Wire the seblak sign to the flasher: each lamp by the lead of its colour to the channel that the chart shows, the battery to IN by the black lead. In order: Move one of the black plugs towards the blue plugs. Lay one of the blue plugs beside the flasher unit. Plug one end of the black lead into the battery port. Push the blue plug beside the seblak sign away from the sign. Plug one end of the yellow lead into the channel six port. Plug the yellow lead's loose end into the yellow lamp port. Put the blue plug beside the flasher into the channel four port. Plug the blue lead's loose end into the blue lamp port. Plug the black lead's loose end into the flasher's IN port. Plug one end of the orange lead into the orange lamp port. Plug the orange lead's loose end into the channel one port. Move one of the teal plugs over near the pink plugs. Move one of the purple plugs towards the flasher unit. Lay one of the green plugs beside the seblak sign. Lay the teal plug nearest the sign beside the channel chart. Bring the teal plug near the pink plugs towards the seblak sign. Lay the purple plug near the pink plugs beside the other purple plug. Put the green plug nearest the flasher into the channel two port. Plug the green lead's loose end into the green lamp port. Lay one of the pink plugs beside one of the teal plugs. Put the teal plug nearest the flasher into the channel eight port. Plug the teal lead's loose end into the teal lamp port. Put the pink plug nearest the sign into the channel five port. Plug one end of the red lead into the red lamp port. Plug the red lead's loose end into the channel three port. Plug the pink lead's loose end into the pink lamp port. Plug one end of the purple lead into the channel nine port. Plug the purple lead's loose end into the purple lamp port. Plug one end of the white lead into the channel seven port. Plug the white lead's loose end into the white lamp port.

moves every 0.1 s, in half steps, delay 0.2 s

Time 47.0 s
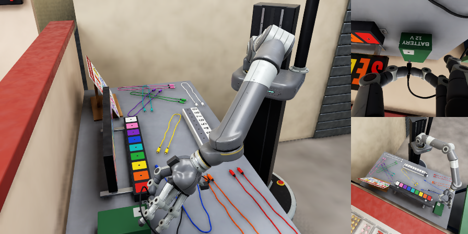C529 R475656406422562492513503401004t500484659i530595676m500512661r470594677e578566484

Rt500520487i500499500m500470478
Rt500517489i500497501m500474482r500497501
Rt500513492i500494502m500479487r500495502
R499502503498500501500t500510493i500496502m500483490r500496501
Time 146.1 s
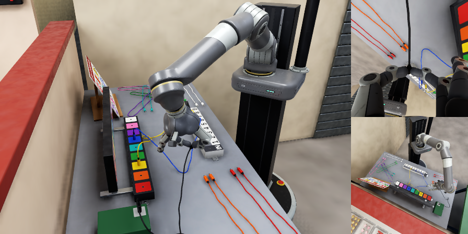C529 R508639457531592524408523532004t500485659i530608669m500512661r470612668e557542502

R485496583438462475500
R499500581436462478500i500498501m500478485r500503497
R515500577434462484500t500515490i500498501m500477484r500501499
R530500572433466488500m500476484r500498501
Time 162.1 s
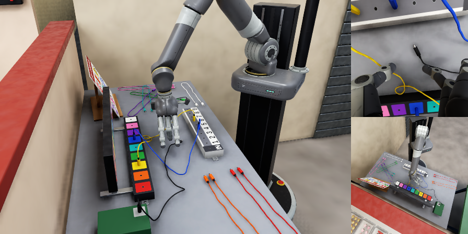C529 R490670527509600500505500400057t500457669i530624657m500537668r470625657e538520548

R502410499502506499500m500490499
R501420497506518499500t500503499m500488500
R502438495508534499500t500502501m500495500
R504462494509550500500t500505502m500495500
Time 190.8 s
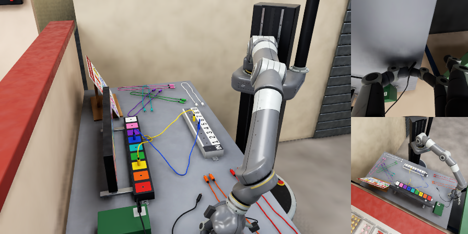C529 R515682378452586481515486402000t500488658i530594677m500507660r470594676e575589480

Rt500489501i500521488m500513500r500522487
Rt500488500i500524483m500515500r500521487
Rt500488501i500514490m500514501r500515488
Rt500494500i500510491m500506500r500510492
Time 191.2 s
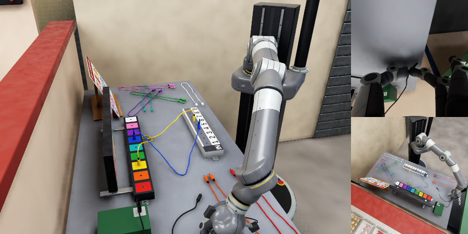C529 R515682378452586481515486402007t500483657i530612668m500513659r470612667e575589480

Rt500498500i500505496m500501500
hold
R498500505
R499498512
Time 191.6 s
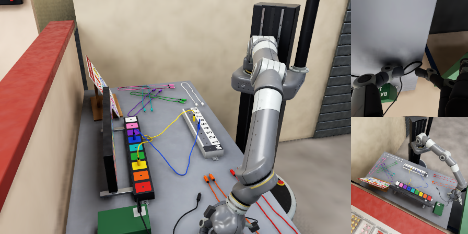C529 R515682378452586481515486402024t500475657i530625657m500522660r470625657e575589480

R498492514
R498484516
R497464517
R497442519
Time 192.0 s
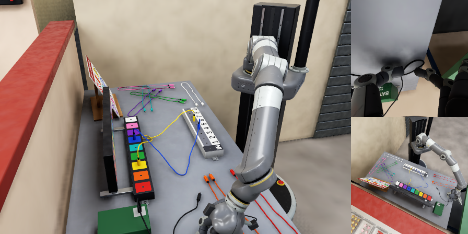C529 R515681381452586481515486402023t500476658i530625657m500522660r470625657e576582481

R498452514
hold
R500502500
hold
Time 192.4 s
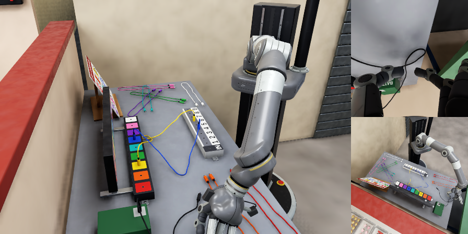C529 R514671384452586480515486402023t500476658i530625657m500522660r470625657e577572482

hold
hold
R500490500t500501500
R500476500t500506498i500498502m500493497r500498502
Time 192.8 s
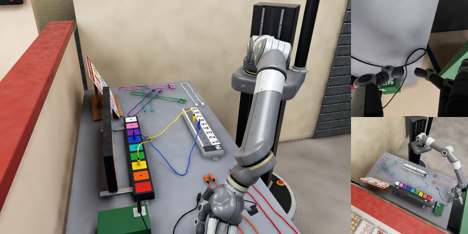C529 R514672384452586481515486402023t500476658i530625657m500522660r470625657e577573482

R499450503500504496500t500503500i500499500m500497500r500499500
R500430509500510491500t500506498i500498501m500492497r500498501
R497410519499522483500t500500501i500501499m500501502r500501499
R497402532499538472500t500504498i500502499m500493497r500502499
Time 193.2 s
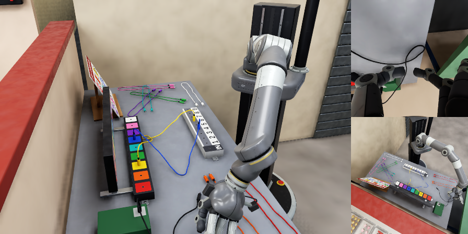C529 R514664384454587482512486402015t500479657i530623659m500518659r470623659e577567484

R495396544500552465500t500499501m500503502
R495396553502564464500i500504496r500504496
R498396555501568469500i500503497r500503497
R501402556499568474500
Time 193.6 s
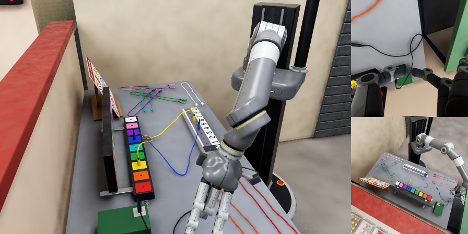C529 R514642392468595493478485404011t500481657i530622659m500515658r470622659e570559488

R500406559501570482500
R500420559503570488500
R499450557505570491500
R499488557509570496500
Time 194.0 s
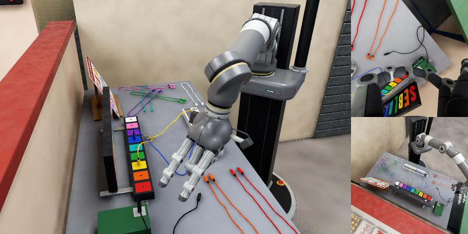C529 R514621404484599504430491429015t500480658i530625657m500518660r470625657e566553492

R500530559513570501500
R501566556517570503500
R500588555522568505500
R499600551527564506500
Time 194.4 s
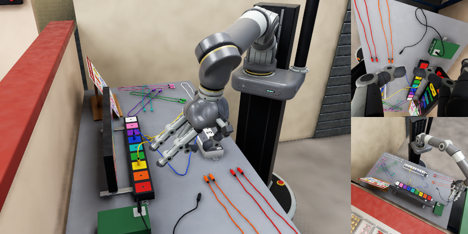C529 R514621417491598517403495474015t500480658i530625657m500518660r470625657e567552492

R499604542527554506500
R499604533522540505500
R501602522515524504500
R500598509507510501500
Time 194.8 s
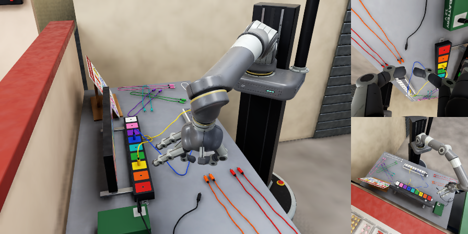C529 R514643428499593537402491519015t500480658i530625657m500518660r470625657e564569487

R499590503
R500578500500500500500
R502554499
R500532500
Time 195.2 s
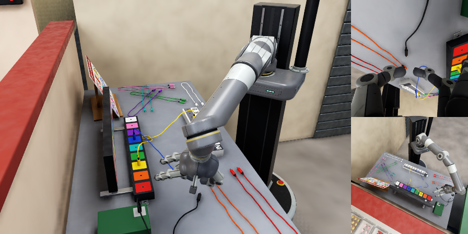C529 R514664430501591542404489526015t500480658i530625657m500518660r470625657e561582485

R500514500
hold
hold
hold
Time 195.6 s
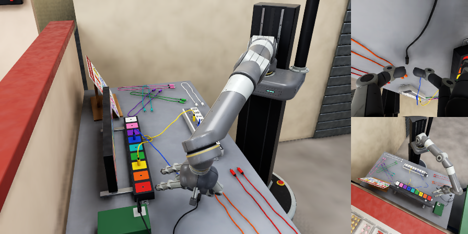C529 R515671430501591542404489526015t500480658i530625657m500518660r470625657e561584485

hold
R502518510
R507536521
R509542525498498501500
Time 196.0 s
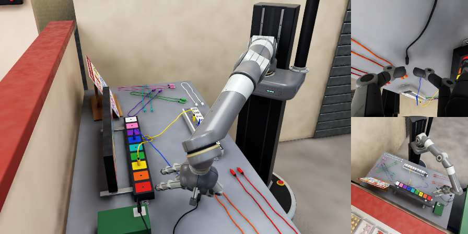C529 R515671430501591542404489526015t500480658i530625657m500518660r470625657e562583485

R506538519
R505530511
R502522504
R500514500
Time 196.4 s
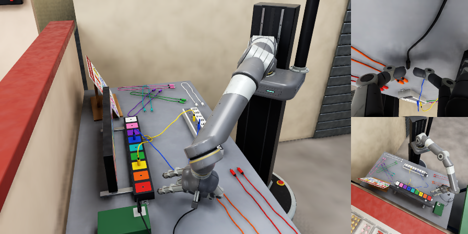C529 R516680435500591541404489525015t500480658i530625657m500518660r470625657e565580484

R500510500
hold
hold
hold
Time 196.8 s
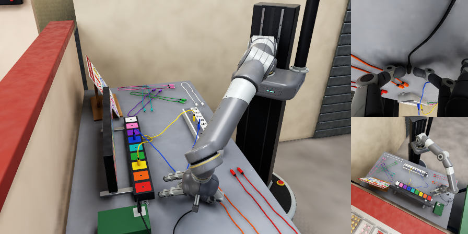C529 R516683435500591541404489525015t500480658i530625657m500518660r470625657e565582484

hold
Rt500505500m500496500
Rt500506500m500495500
hold
Rt500504500m500495500
Rt500503500m500495500
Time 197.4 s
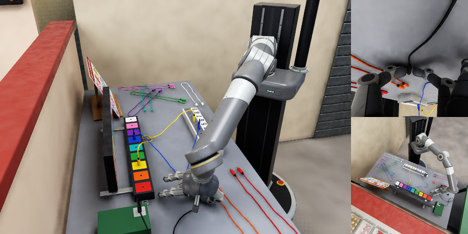C529 R516683435500591541404489525008t500483658i530625657m500515660r470625657e565581484

Rt500498500m500499500
Rt500505496i500497503m500489493r500497503
R500502500t500512491i500493506m500479485r500493506
Rt500518487i500493506m500472479r500493506
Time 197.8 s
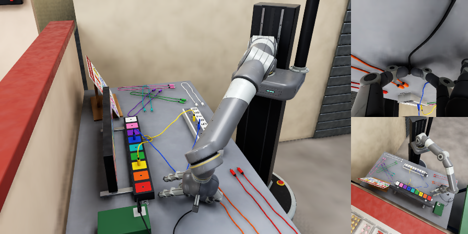C529 R516683435500591541404489525005t500485658i530625657m500513661r470625657e565581484

Ri500492506r500492506
Rt500519487i500492506m500471479r500492506
Ri500492506r500492506
Ri500492505r500492505
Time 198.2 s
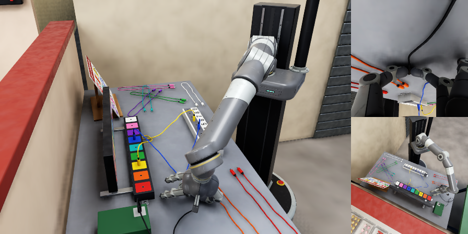C529 R516683435500591541404489525005t500485658i530617663m500513660r470617663e565582484

Ri500492505r500492505
Ri500492505r500492505
Rt500520486i500492505r500492505
Ri500492505r500492505
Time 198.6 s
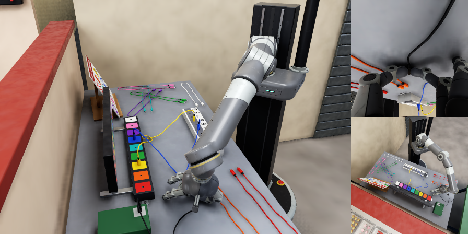C529 R516683435500591541404488525004t500484658i530610668m500512660r470607670e565581484

R500500500
R500492500i500492505m500471480
R503480501i500492505r500499500
R501460502
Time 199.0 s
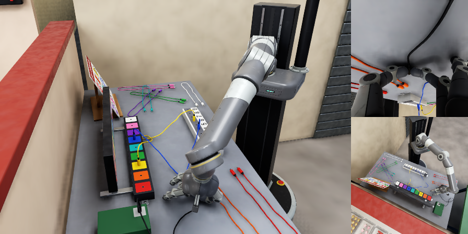C529 R516682435499591541404488525004t500485658i530606671m500512660r470599675e565581484

R500438500
R500418500i500499500r500498501
R499408503
R496402506499500498500
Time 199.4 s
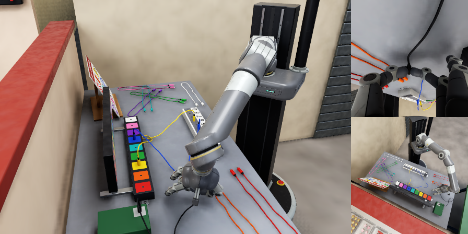C529 R516672435500591541404489525004t500484659i530599675m500512660r470598675e566572485

R493402514495496494500i500498501r500498500
R482406534485490487500e508402538
R472416554476486480500e506390552
R467436569468484477500e492384571
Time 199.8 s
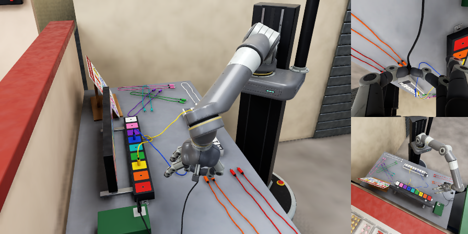C529 R515650437502593537403493523004t500484659i530598675m500512660r470595676e568554491

R466458576461480476500e485394579
R469472582455478474500e475408586
R474484588452476476500e458420598
R480492592447476475500e448432604
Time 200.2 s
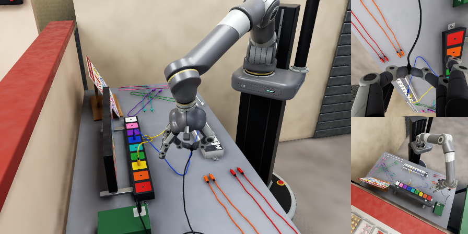C529 R508638452515598512401515507004t500485659i530597676m500512660r470595676e565531508

R493498588445476479500
R506500583444476481500
R522502578444478483500
R532502576445480485500
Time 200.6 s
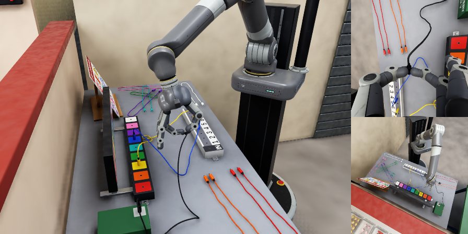C529 R506637471533592477406528479004t500485659i530597676m500512660r470595676e554518530

R541504572444480488500
R553508569443482490500
R560512565443484490500
R563528562446486491500
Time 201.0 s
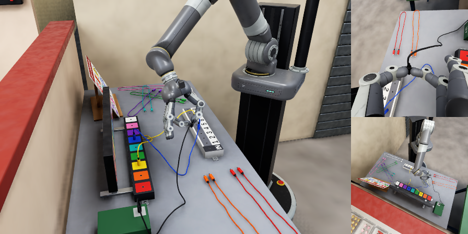C529 R514637487546572447414521453004t500485659i530597676m500512660r470595676e545515547

R559548553451488493500
R542570536464492494500
R524582520480496496500
R510580507e438570493
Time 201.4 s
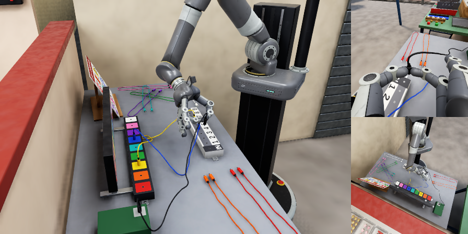C529 R528644499554546429420503441004t500485659i530597676m500512660r470595676e528525557

R503570503498500501500e456558485
R501550502
R500530500
R500512500
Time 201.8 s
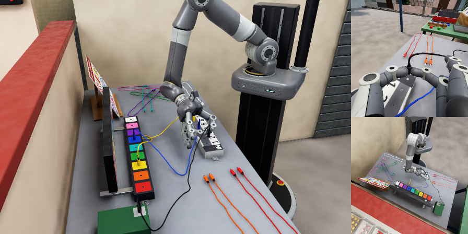C529 R530661500555540427420500440004t500485659i530597676m500512660r470595676e517539556

hold
hold
hold
hold
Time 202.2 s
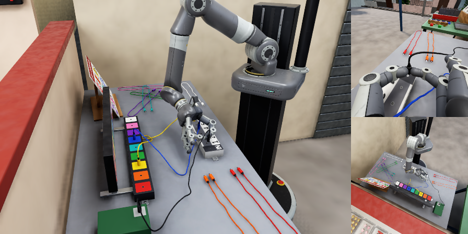C529 R530663500555541427420500440004t500485659i530597676m500512660r470595676e517540556

hold
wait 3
R505508498501500497500
R508516494502500495500
R506520493502500495500
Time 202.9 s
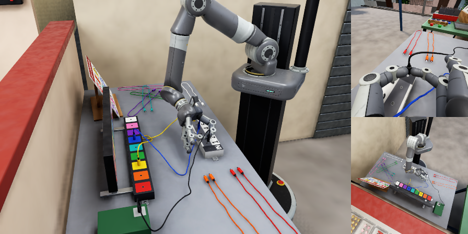C529 R530664500555541427420500440004t500485659i530597676m500512660r470595676e516540555

R505518496502500495500
R504516498
R502514499
R500512500
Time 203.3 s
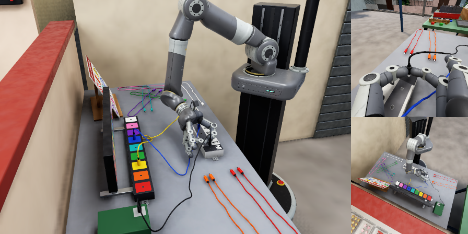C529 R531668499557539428420504440004t500485659i530597676m500512660r470595676e514545554

R500510500
hold
R500504500
hold
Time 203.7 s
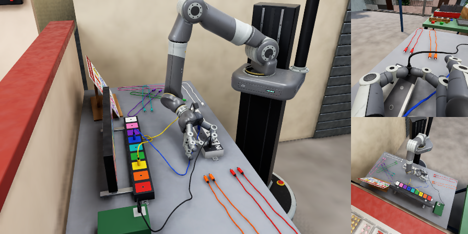C529 R531670499557539428420504440004t500485659i530597676m500512660r470595676e513546554

hold
R501510502
R501518502
R500520500
R500520500
R501514502
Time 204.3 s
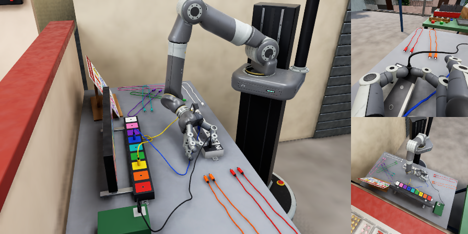C529 R531671499557539428420504440004t500485659i530597676m500512660r470595676e512548553

hold
R501510502
R500506500
hold
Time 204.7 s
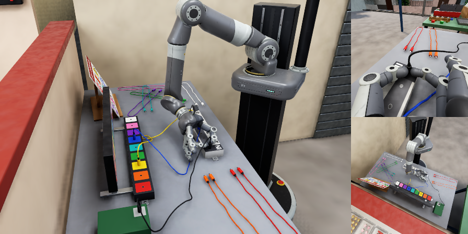C529 R531672499557539428420504440004t500485659i530597676m500512660r470595676e512549554

hold
R500500500
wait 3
Rt500512492m500481488
Rt500502499m500496499
Rt500499500m500501500
Rt500497500m500503500
Rt500496500m500504500
Rt500495500m500504500
Rt500498499i500514492m500503500r500514493
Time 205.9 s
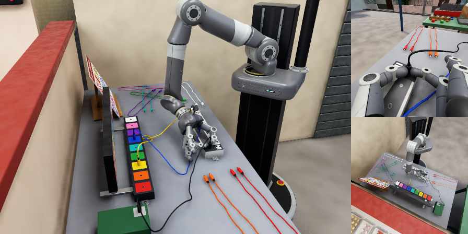C529 R531672499557540428420504440007t500483659i530597676m500513660r470595676e512548553

Ri500517490r500520489
Rt500501499i500516490r500517490
Ri500515489r500515490
Ri500512490r500512491
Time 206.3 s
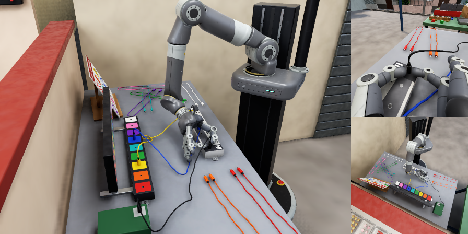C529 R531672499557540428420504440013t500480658i530609669m500516660r470609669e512548553

R499502503i500510492
R495498509r500506495
R485486520
R476472530
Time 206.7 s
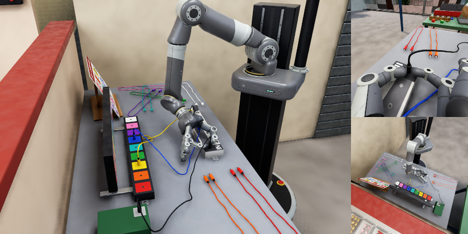C529 R531673500557540428420504440013t500481658i530623658m500517660r470622659e512548554

R475462533
R479452527
R488440516
R494426507502498499500
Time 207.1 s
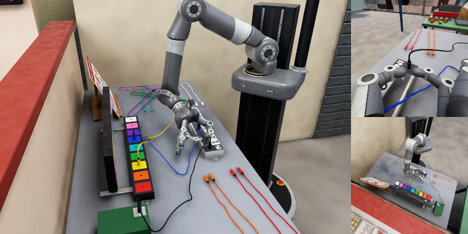C529 R526666506556540428420504440012t500481658i530624657m500517660r470624657e514542559

R498412501507498501500
R501406497516494502500
R500408496532488503500
R499422494545482504500
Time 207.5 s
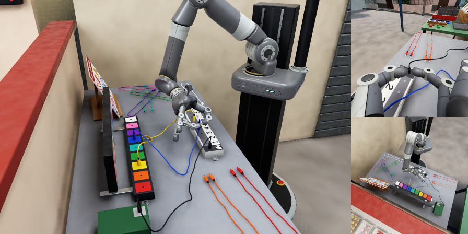C529 R525648508556544430420506440012t500481658i530624657m500517660r470624657e528525560

R500446491557478505500
R500468491564476506500
R498486490568474505500
R500496489570474504500
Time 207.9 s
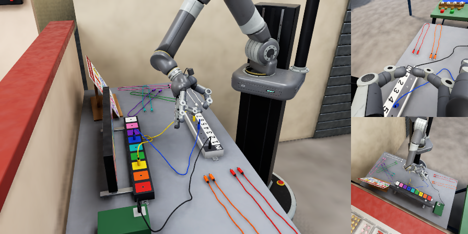C529 R525634507562567459428527436012t500481658i530624657m500517660r470624657e547513551

R499502487569474502500
R500502485566474506500
R503504477561478510500
R507506462552484518500e524538417
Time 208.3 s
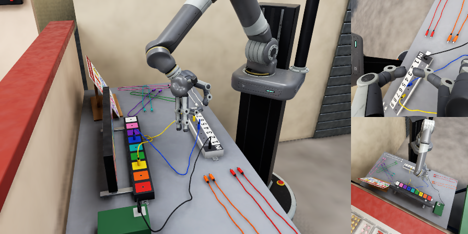C529 R525632506563577509438557446012t500481658i530624657m500517660r470624657e549518535

R510510439536490532500
R512518418521496547500
R515534401509498559500
R518554389502500567500
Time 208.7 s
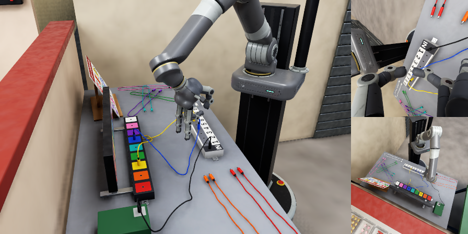C529 R526634497546579541431560461012t500481658i530624657m500517660r470624657e558523520

R518574384497502571500
R517586387494502570500
R517592396493502562500
R515592412491500552500
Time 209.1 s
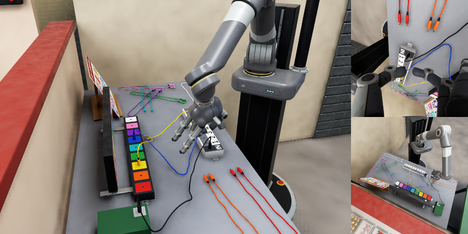C529 R528647473503590543409520464012t500481658i530624657m500517660r470624657e576528506

R510582439491498539500
R505564463494498527500
R503544481
R502528495
